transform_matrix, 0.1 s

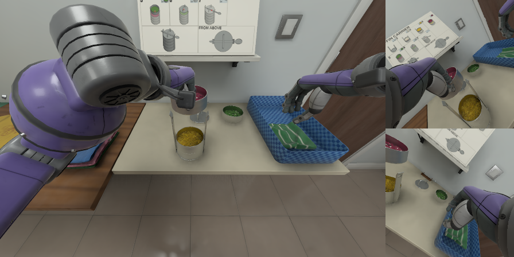R 472 -267 1042, 14 2 -99, 99 9 14, 24, tips 15 27 125, 21 66 125, 4 66 125, -13 67 122. L 486 13 1062, 35 -14 -93, -87 32 -38, 0, tips 17 -41 123, 20 -54 126, 6 -50 123, -11 -51 121. Base. Head 0 42. Camera 191 0 1243, 74 0 -67, 0 -100 0
right matrix: -0.096 0.986 0.140 0.472 0.995 0.094 0.016 -0.267 0.002 0.140 -0.990 1.042; gripper: 0.024; thumb: 0.015 0.027 0.125; index: 0.021 0.066 0.125; middle: 0.004 0.066 0.125; ring: -0.013 0.067 0.122
left matrix: -0.350 -0.869 0.349 0.486 -0.937 0.322 -0.137 0.013 0.006 -0.375 -0.927 1.062; gripper: 0.000; thumb: 0.017 -0.041 0.123; index: 0.020 -0.054 0.126; middle: 0.006 -0.050 0.123; ring: -0.011 -0.051 0.121
base: 0.000 0.000 0.000
head: 0.002 0.734

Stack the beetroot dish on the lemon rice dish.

right matrix: -0.096 0.986 0.140 0.472 0.995 0.094 0.016 -0.266 0.002 0.141 -0.990 1.043; index: 0.021 0.067 0.125; middle: 0.004 0.067 0.125
left matrix: -0.350 -0.872 0.341 0.486 -0.937 0.332 -0.112 0.014 -0.015 -0.359 -0.933 1.053; thumb: 0.017 -0.076 0.103; index: 0.019 -0.027 0.112; middle: 0.005 -0.042 0.118; ring: -0.011 -0.045 0.119
